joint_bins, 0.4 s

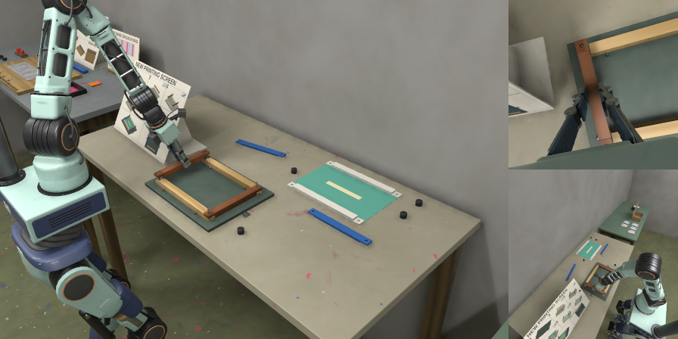R joints -35 24 -33 142 114 11 -106, 433 23 61, 38 0 -92, 0 -100 0, 23. Torso joints 391. Base. Camera -310 -1213 879, 56 65 -52, 74 -67 -4

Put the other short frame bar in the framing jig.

115 140 115 129 151 140 111 2 128 128 128 128
